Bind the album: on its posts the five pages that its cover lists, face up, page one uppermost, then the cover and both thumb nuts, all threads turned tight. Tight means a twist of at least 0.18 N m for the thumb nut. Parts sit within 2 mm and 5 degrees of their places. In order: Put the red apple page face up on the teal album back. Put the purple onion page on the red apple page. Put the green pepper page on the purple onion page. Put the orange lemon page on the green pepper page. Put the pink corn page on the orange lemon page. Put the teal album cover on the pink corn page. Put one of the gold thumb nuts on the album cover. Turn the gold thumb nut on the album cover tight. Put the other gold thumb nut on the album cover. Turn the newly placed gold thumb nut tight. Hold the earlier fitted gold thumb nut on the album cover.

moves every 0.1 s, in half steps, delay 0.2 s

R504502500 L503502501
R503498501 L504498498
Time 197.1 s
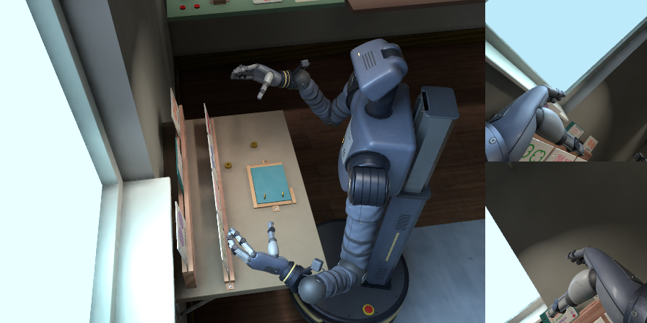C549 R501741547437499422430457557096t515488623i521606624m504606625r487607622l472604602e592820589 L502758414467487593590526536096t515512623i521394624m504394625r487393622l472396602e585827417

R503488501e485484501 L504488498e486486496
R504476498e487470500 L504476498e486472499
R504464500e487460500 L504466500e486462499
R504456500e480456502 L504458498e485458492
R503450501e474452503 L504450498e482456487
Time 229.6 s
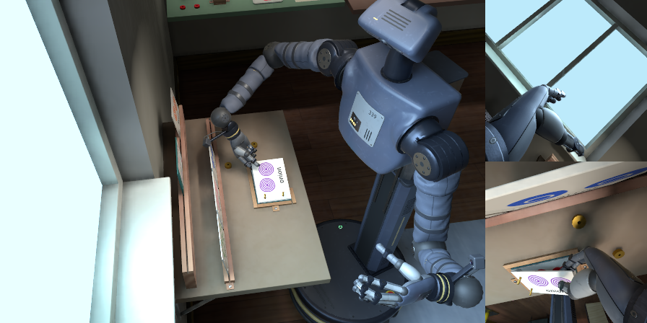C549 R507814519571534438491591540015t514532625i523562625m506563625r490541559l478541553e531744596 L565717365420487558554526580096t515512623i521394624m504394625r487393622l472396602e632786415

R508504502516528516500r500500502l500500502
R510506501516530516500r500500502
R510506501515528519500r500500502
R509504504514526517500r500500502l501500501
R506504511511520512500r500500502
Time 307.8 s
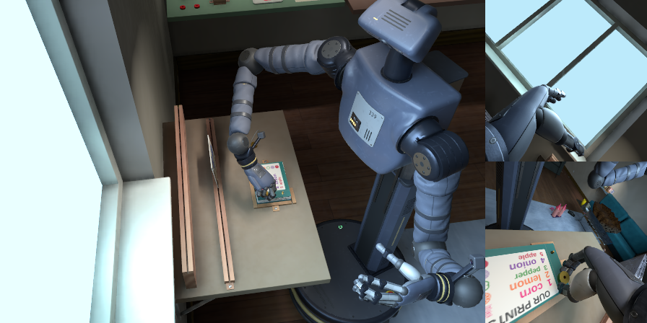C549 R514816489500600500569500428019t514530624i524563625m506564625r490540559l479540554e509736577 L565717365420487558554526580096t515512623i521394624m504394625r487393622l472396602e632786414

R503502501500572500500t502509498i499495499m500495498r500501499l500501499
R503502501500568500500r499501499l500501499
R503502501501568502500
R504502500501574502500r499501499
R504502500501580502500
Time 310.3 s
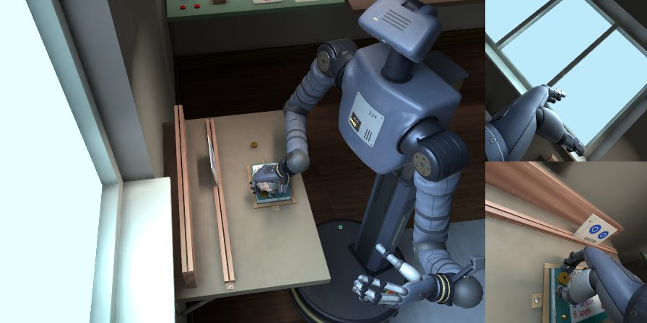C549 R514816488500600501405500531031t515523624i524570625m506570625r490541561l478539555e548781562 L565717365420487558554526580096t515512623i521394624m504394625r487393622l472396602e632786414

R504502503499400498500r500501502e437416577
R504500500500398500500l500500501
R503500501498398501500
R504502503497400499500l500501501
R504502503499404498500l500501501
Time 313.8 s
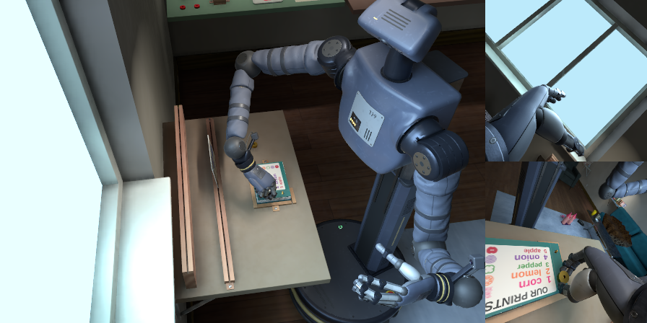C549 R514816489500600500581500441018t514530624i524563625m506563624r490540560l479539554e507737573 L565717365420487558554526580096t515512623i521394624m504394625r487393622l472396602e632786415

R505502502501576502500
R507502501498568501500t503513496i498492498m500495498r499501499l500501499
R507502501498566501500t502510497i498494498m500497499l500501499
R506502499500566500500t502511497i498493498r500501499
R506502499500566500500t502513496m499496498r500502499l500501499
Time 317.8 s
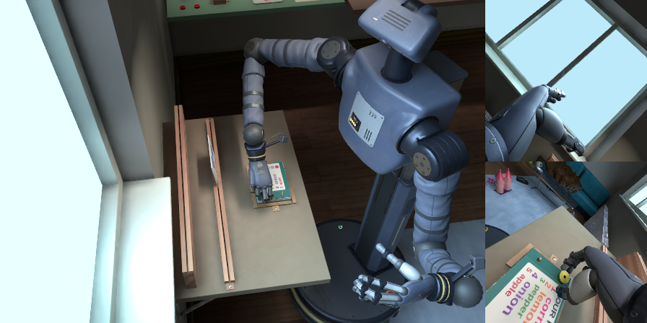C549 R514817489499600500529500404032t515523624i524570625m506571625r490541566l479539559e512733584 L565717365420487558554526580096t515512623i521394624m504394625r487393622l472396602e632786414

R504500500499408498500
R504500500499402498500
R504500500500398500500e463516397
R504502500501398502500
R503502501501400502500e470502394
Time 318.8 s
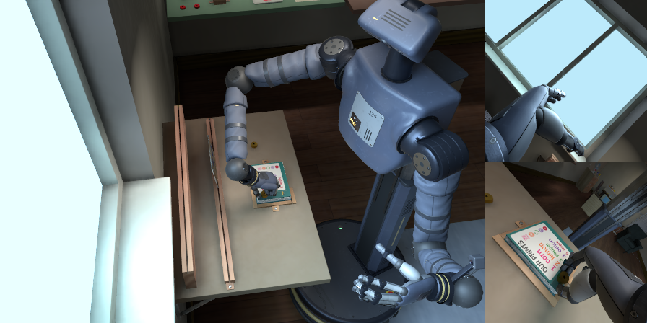C549 R514816488501600499587500548025t515526624i524567625m506567625r490541566l479539559e497736546 L565717365420487558554526580096t515512623i521394624m504394625r487393622l472396602e632786414

R503502501501504502500t500499500i500496500m500499500
R501502502500546500500t500505498i499498499m500497498r500500499
R502502504500578500500t501511497i499496499m500494497r500500497l500501498
R502502504500596500500t501514496i499496498m500493497l501500497e510508556
R504502503500600500500t502512497r500500497l501501497
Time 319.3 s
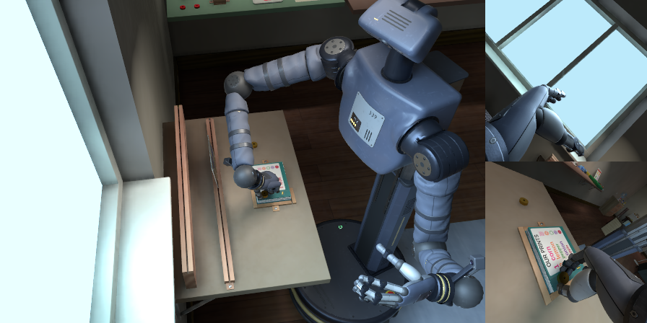C549 R514816488501600499577500564021t515528624i524563625m506564626r490541566l479539559e497735542 L566717365420487558554526580096t515512623i521394624m504394625r487393622l472396602e632786414

R504502503498602501500t502513496i499495498m500493497r500500497l501501497
R504500503498602501500t502514496i498494499m500492497r500500497
R502500504500600500500t502515496r500500497l500500498e523494567
R503502501500600500500m500491497r500500497l500500498
R503502501501598502500i499493498l500500498
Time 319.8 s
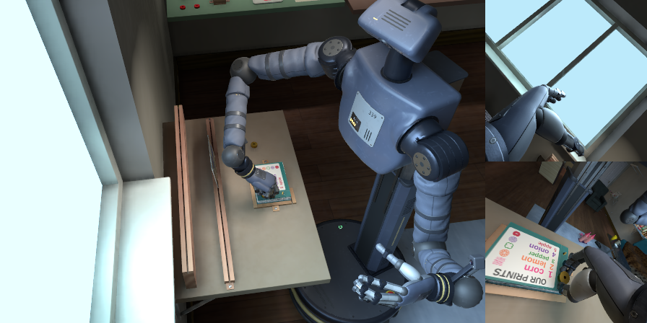C549 R514816488500600499597500476018t515530624i524564625m506564625r490541561l479540555e502737564 L565717365420487558554526580096t515512623i521394624m504394625r487393622l472396602e632786414

R502502504499590503500t501513496i499493498m500492497r500501497l500501498
R502502504498582501500t501510497i499495498m500493497
R504502503500574500500t501511497i499494498l500501499
R503502501500568500500t501513496i499493497m500491496r499501499l500501499
R503502501500566500500t501510497i499494498m500493497e529534516
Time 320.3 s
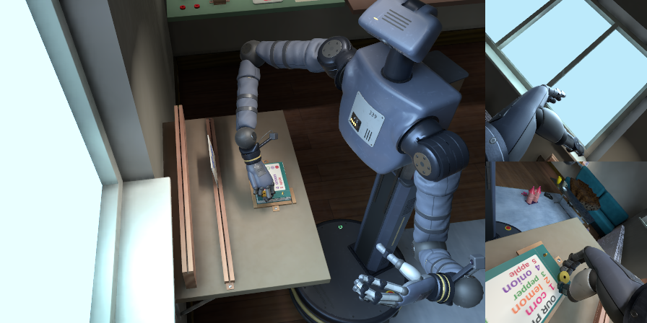C549 R514816488499600500543500410018t515531624i524564625m506564626r490541557l479541552e511733582 L566717365420487558554526580096t515512623i521394624m504394625r487393622l472396602e632786414

R503502501501566502500t500509498i499495499r500501499
R503502501501566502500r500501499
R503502501500570500500
R503502501500578500500t500510497
R501502502501588502500
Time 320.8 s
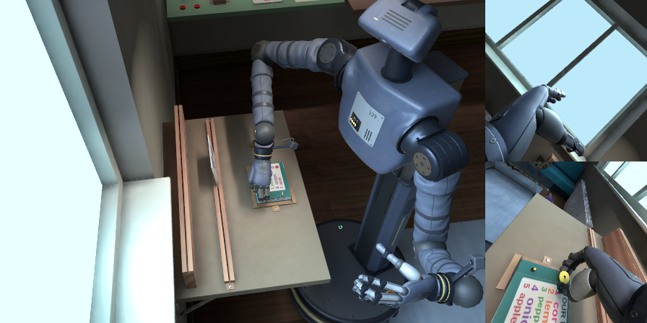C549 R514816488500600501481500402019t516530624i525564625m506564625r490542556l478542551e521741589 L566717365420487558554526580096t515512623i521394624m504394625r487393622l472396602e632786414

R501502502501596502500
R501502502499600503500e530588438
R501502502501600502500m500495498
R500502500503600501500t501512497i498495498m499494498
R501502502503600501500t501514496i498495498
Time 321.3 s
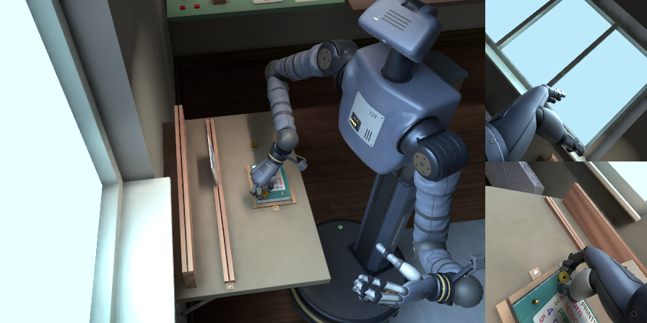C549 R514816488500600500414500449019t515530624i524564625m506564625r490543556l478542551e533760584 L566717365420487558554526580096t515512623i521394624m504394625r487393622l472396602e632786414

R501500502503594501500t501510498i499497499m500496499e532566396
R501500502503576501500t500502499i500499500m501499499
R501502502503552501500t500499500i501501500m501501500
R501502502501526502500t501497500i501502500m500502500
Rt501497500i500504500m500504500
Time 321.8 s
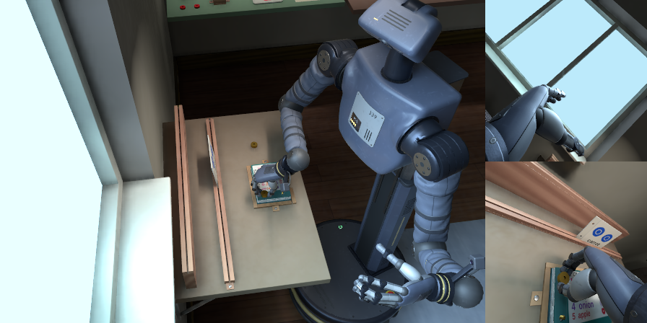C549 R514816488501600500406501534020t515529624i524564625m506564625r490543556l478542551e545780561 L565717365420487558554526580096t515512623i521394624m504394625r487393622l472396602e632786414

Rt501496500i500505500m500505500r500500501l500500501
Rr500499502l500498504
Rr500498506l500499503
R503502501500496500500i499501500m500501500r500499504l501498505
R504502503500482500500l500500503
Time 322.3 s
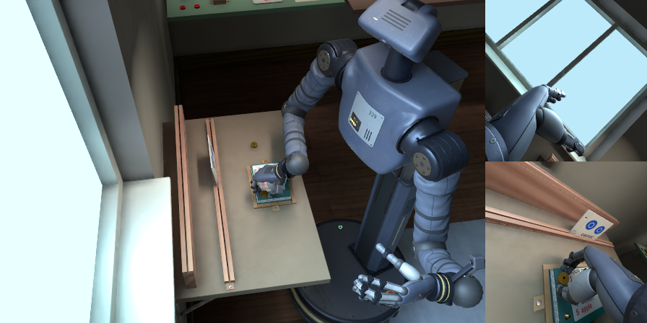C549 R514816488500600501411500545030t515524624i525569625m507569625r490542557l478541552e546781558 L565717365420487558554526580096t515512623i521394624m504394625r487393622l472396602e632786414

R504502503500460500500r500500502l500500503
R501502502500430500500l500500502
R501502502500408500500r500500502
R504502503500400500500r500500502l501500501
R504502503500398500500r500500502l501500501e439412576
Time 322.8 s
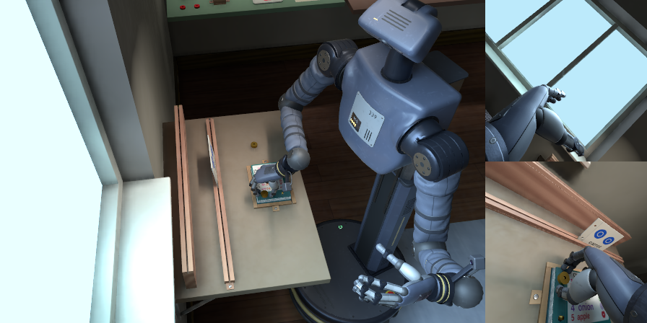C549 R514816488500600501401500515032t515523624i524570625m507570625r490541562l478540557e543777566 L565717365420487558554526580096t515512623i521394624m504394625r487393622l472396602e632786414

R503500501500398500500r500500502
R503500501499398498500
R504502503497396499500r500499501l500499501
R502502504497400499500r500499501
R502500504499414498500
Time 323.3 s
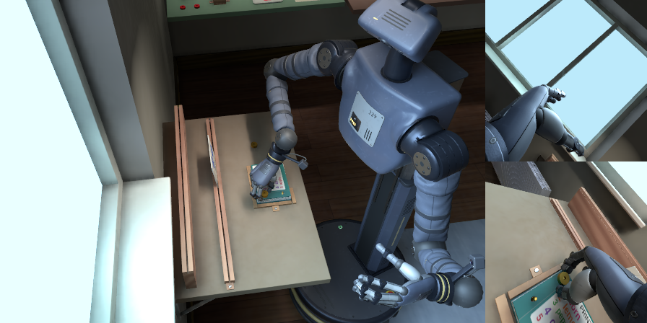C549 R514817488499600502431501428032t515523624i524570625m507570625r490541565l479540559e530754587 L565717365420487558554526580096t515512623i521394624m504394625r487393622l472396602e632786415

R501500502499426498500
R502500499497430499500e437450464
R500500500497434499500
R500500500500436500500
R503502501500432500500
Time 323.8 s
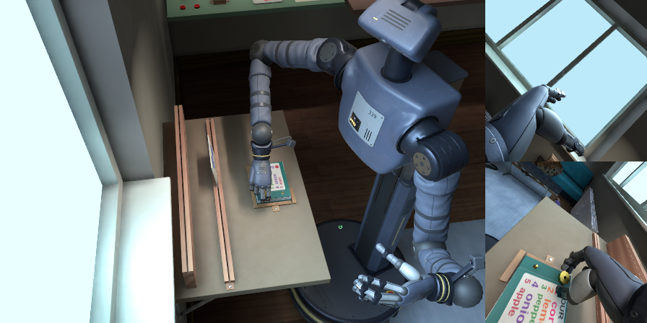C549 R514817489499600500505501400032t515523624i524570625m507570625r490540566l479539560e517737587 L565717365420487558554526580096t515512623i521394624m504394625r487393622l472396602e632786415

R504500500500424500500
R504500500499418498500
R504500498499408498500
R504500500500400500500e458516407
R504500500500398500500
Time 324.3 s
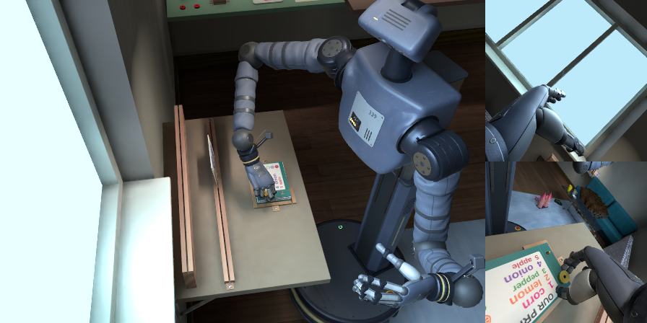C549 R514817489499600499567500425032t515523624i524570625m507570625r490540566l479539560e508734577 L565717365420487558554526580096t515512623i521394624m504394625r487393622l472396602e632786415

R504502500502398499500
R504502500503398501500e470506391
R503502501501398502500t500505500i500496500m500495500
R501502502501398502500t500509500i500492500m500492500
R504502503501402502500t500508499i500498500m500497499r500500499l500501499e488494411
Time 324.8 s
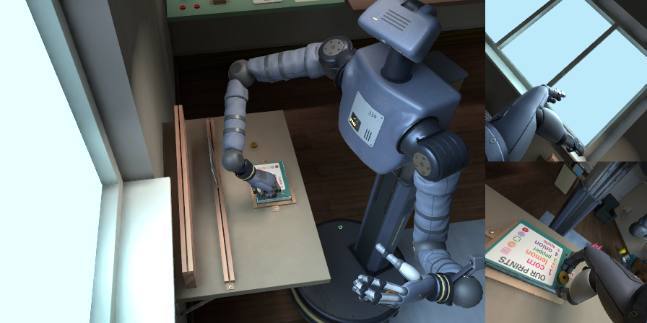C549 R514816488501600499599499512032t515523624i524570625m507570625r490540566l479539560e499736555 L565717365420487558554526580096t515512623i521394624m504394625r487393622l472396602e632786414

R503502501501420502500t500502500i500498500m500497500r500501500l500501500
R503502501501448502500t500507498i500497499m500496498r500500499l500500499
R504502503501496502500t500517495i499491498m499490497r500500497l501500498
R504502503500540500500t501527490i498487496m499486494
R502502504500574500500r500500497l501501497
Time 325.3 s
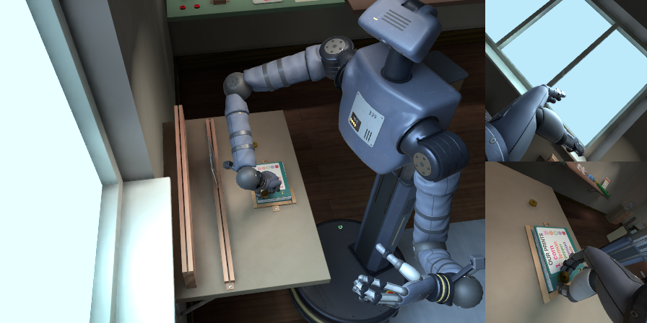C549 R514816488501600499562500578021t516529624i524565625m506565625r490541566l478539559e496734538 L565717365420487558554526580096t515512623i521394624m504394625r487393622l472396602e632786414

R502502504500594500500t501518494i499493498m500489496r500500497e508508553
R502500504500600500500t502519494i499492498l500500498
R503500501500602500500t503522492i499491497m500487495r500500497l500500498
R503502501498602501500t503525491i498489497m499485494l500500498
R501502502499602503500t504526490i498489496r500501497l500501498e524500569
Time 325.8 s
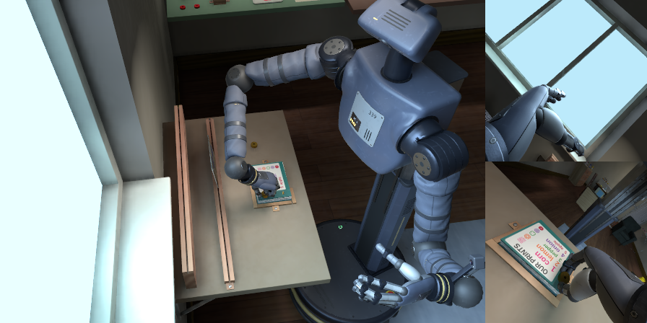C549 R514816489501600500598500522018t515531624i524563625m506564625r490540561l479540556e499736552 L565717365420487558554526580096t515512623i521394624m504394625r487393622l472396602e632786414

R502502504501600502500t503523492i498490497m499486495l500501498
R502502504500600500500t504526490i498489496m499485494r500501498l500501498
R501502502498596501500l500501498e523488551
R501502502499588503500r499501499
R501502502501578502500
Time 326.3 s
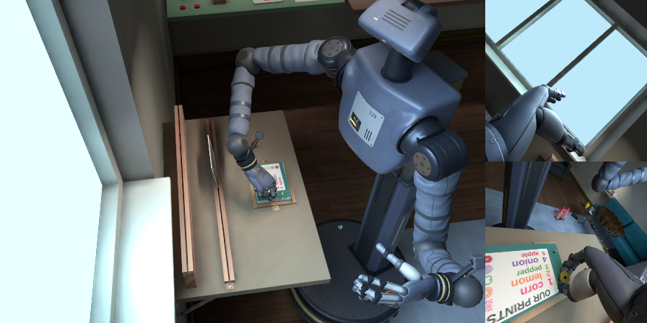C549 R514816488500600500573500432017t515531624i524562625m506564625r490541557l478541552e507735575 L565717365420487558554526580096t515512623i521394624m504394625r487393622l472396602e632786414

R503502501500570500500e523516522
R503502501500566500500r500501499
R503502501501564502500
R501502502501566502500t502522492i498490497m500487495r500501499
R501502502501570502500t502524491i498489497m500486494
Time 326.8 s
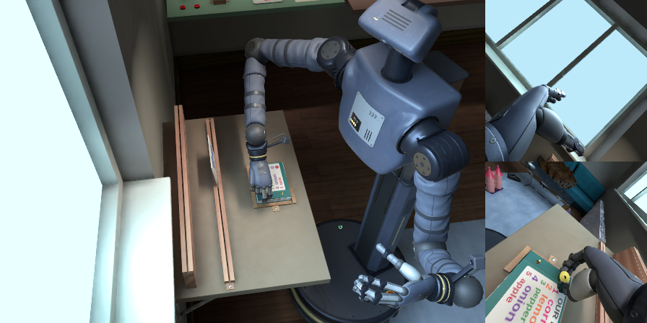C549 R514816488500600500509500400017t516531624i524563625m506564625r490542556l478542551e515735586 L565717365420487558554526580096t515512623i521394624m504394625r487393622l472396602e632786414

R501502502501576502500t503526490i498488496m500485493
R499502503499582503500
R498502501499582503500i498489496
R498500501501576502500
R499500503501568502500
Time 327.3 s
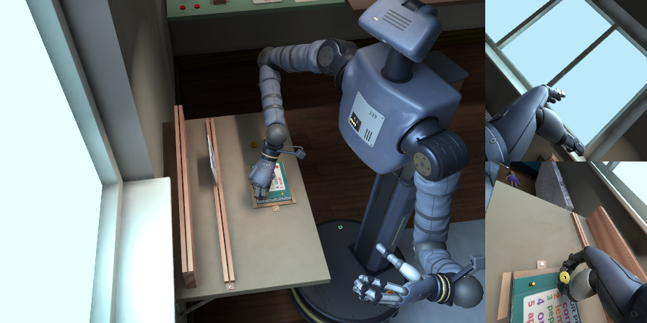C549 R514816488500600500444500417017t514531624i524562625m507564625r490543556l478542551e527748589 L566717365420487558554526580096t515512623i521394624m504394625r487393622l472396602e632786414

R499502503501560502500
R498502501501548502500t508526490m498484493
R499502503503540501500
R499502503502536499500
R499502503500530500500t510527490i498491497
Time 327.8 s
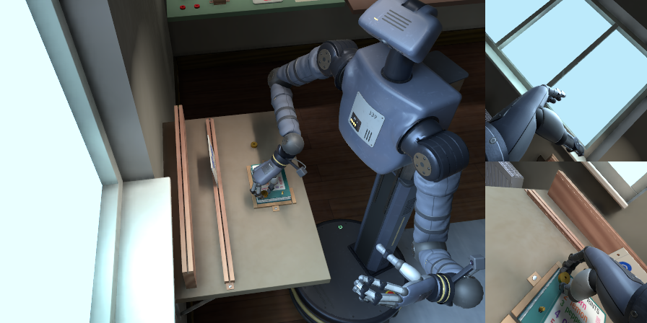C549 R514816488500600500407500463017t511531624i524561624m507565625r490543556l478542551e535764580 L566717365420487558554526580096t515512623i521394624m504394625r487393622l472396602e632786414

R499502503501516502500
hold
hold
R501500502500500500500
Rt511527489
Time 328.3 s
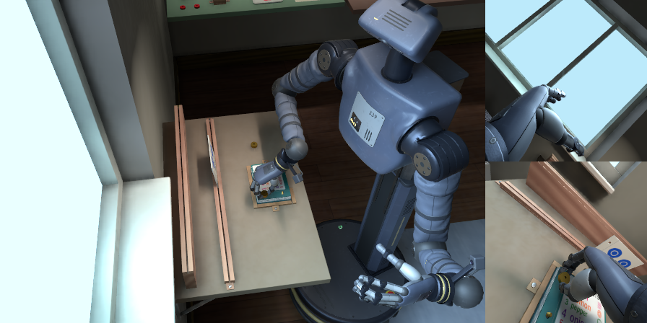C549 R514816488500600500401500484017t512531624i524561625m506564625r490543556l478542551e538770575 L565717365420487558554526580096t515512623i521394624m504394625r487393622l472396602e632786414

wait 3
Rt507515495i499494498m500491496
R499502503t500501500i500499500m500499500
Rt500499500i500501500m500501500
Rt500498500i499503500m500503500
Rt500498500i499504500m500504500
Rt501494500i500507500m500507500r500499502l500499501
Rt502492500i500509500m500506500r500499504l500499504
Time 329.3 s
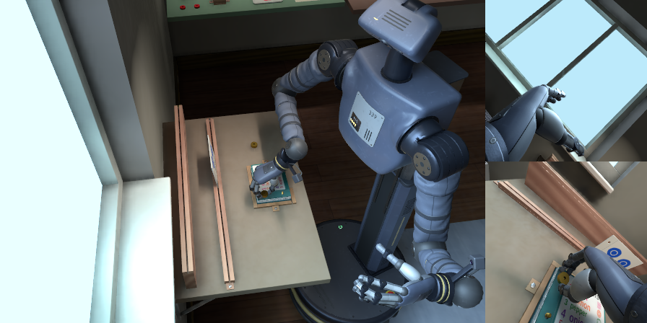C549 R514816488500600500401500484021t512528624i525563625m506566625r490543556l478542551e538770576 L565717365420487558554526580096t515512623i521394624m504394625r487393622l472396602e632786414

Ri500506500l500499503
Rt502497500r500499506l501499505
Rt501500500
Rt501501500r500501503l500500503
Rr500500502l500500502
